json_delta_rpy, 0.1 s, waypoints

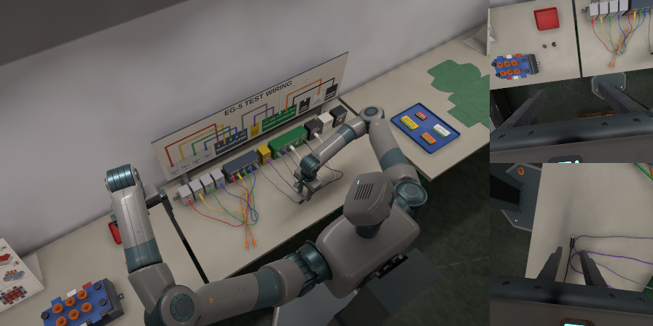R 438 -122 65, 0 -1 -100, 99 13 -1, 45. L 428 552 542, 0 0 -100, 0 -100 0, 128. Base. Camera -134 508 1513, 50 -28 -82, -53 -85 -4

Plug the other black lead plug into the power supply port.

{"right": {"position": {"x": -0.4, "y": 1.8, "z": -5.2}, "rotation": {"roll": 0.7, "pitch": -0.2, "yaw": -0.1}}, "left": {"position": {"x": -0.3, "y": -0.4, "z": 0.1}, "rotation": {"roll": 0.1, "pitch": -0.1, "yaw": 0.0}}, "base": {"forward": 0.0, "left": -0.2, "turn_left": 0.0}}
